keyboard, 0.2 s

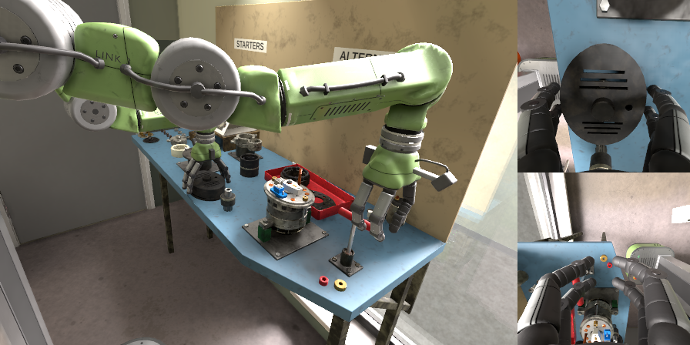R 227 304 436, 0 100 0, -80 0 -59, 25, tips 19 -20 146, 18 20 146, -18 21 146, -18 -20 146. L -156 472 889, 0 100 0, 81 0 58, 126, tips 18 72 147, 18 -72 147, -18 -72 147, -18 72 147. Base. Camera 500, 2 43 90, 100 -4 0

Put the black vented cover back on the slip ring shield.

R> x1 L> x19 thumb 0 -7 0 index 0 7 0 middle 0 8 0 ring 0 -8 0
